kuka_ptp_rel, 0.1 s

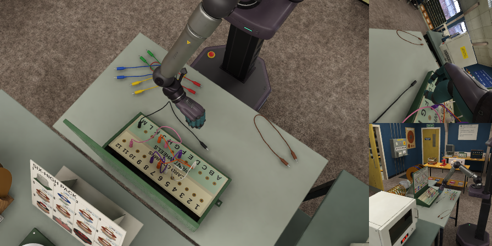R joints -10 56 -19 94 -94 -68 7, 558 131 940, 34 27 -90, -22 95 21, 10, tips 15 29 124, 15 65 126, 6 44 74, -10 41 66, -21 40 59. Torso joints 790. Base. Camera 912 356 2192, -25 -20 -95, -60 80 -1

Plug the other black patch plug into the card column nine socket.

PTP_REL {A1 0.26, A2 2.20, A3 0.39, A4 -3.70, A5 -3.19, A6 -2.82, A7 -3.94}
GRIP(10.2)
